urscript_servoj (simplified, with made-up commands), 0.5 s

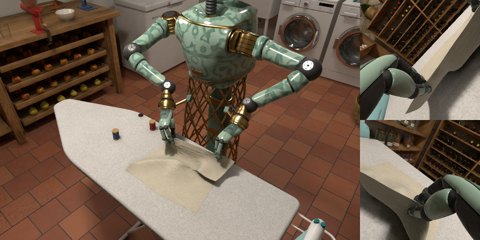R joints 76 8 70 96 -164 -53 113, 405 106 947, 7 38 -92, 95 25 18, 0, tips 15 30 105, 19 42 106, 4 40 106. L joints 115 88 18 132 -18 44 -75, 357 279 950, 31 -1 -95, -95 0 -31, 0, tips 15 -34 105, 16 -44 106, 4 -42 105. Torso joints 794. Camera 958 620 1618, -60 -52 -61, -65 76 0
right: servoj([1.3180, 0.1419, 1.2185, 1.6781, -2.8538, -0.9233, 1.9743])
right: rq_move(255)
right: set_thumb([0.015, 0.030, 0.105])
right: set_index([0.019, 0.042, 0.106])
right: set_middle([0.004, 0.040, 0.106])
left: servoj([2.0071, 1.5366, 0.3091, 2.2968, -0.3144, 0.7645, -1.3088])
left: rq_move(255)
left: set_thumb([0.015, -0.034, 0.105])
left: set_index([0.016, -0.044, 0.106])
left: set_middle([0.004, -0.042, 0.105])
set_torso([0.794])

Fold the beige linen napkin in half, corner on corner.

right: servoj([1.3556, 0.2020, 1.2239, 1.7768, -2.7903, -1.0056, 1.9858])
right: rq_move(253)
right: set_thumb([0.013, 0.035, 0.104])
right: set_index([0.018, 0.038, 0.104])
right: set_middle([0.003, 0.038, 0.105])
left: servoj([2.0078, 1.5397, 0.3088, 2.2941, -0.3141, 0.7627, -1.3119])
left: set_thumb([0.014, -0.050, 0.099])
left: set_index([0.017, -0.033, 0.102])
left: set_middle([0.004, -0.037, 0.103])
